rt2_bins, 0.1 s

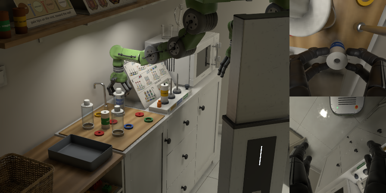R 367 -129 1032, 0 0 -100, 0 100 0, 126, tips 18 -74 147, 18 74 147, -18 74 147, -18 -74 147. L 579 456 880, 0 0 -100, 60 80 0, 32, tips 18 24 130, 18 -24 131, -18 -24 131, -18 24 131. Base. Camera -1525 891 1749, 89 -25 -38, -27 -96 -1

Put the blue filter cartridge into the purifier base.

0 128 128 128 128 128 128 0 128 128 128 128 128 128 128 128 128 128 128 128 128 128 127 128 128 128 203 128 128 128 128 129 128 128 129 128 128 127 128 128 128 128
